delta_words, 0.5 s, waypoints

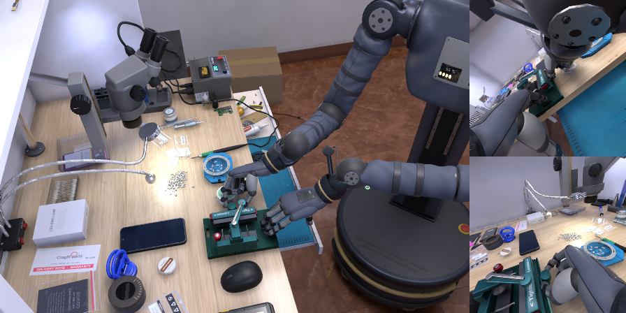R -50 887 690, -33 69 -64, -89 -1 45, 10, tips 12 32 122, 16 69 126, 6 45 63, -10 43 56, -22 42 51. L 86 908 649, -19 98 -3, 97 19 14, 96, tips 15 12 123, 21 -106 124, 5 -110 125, -13 -107 122, -28 -104 102. Camera 923, -4 71 70, 100 5 0

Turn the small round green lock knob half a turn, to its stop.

R left 2 down 4 near 2 tipaway 0 open 11t505489503i499500500m500499510r500497508l500499507 L right 7 down 28 near 1 tipaway 1 tipright 6 close 6t500500500i500501501m501533502
